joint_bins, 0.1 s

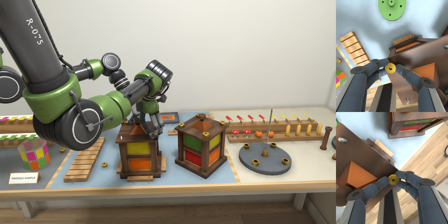R joints -11 6 91 34 -87 106, 497 -87 190, -1 -9 -100, -6 -99 9, 13, tips 0 -14 142, 12 16 145, -12 16 145. L joints -14 8 89 31 -81 114, 513 69 189, -1 9 -100, 20 -98 -9, 13, tips 0 15 143, 12 -15 146, -12 -16 146. Torso joints 844. Base. Camera -34 -633 624, 69 60 -42, 64 -77 -4

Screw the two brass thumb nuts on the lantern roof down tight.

127 126 131 124 136 141 0 128 128 128 128 128 128 128 128 128 128 130 125 129 119 114 0 128 128 128 128 128 128 128 128 128 128 128 128 128
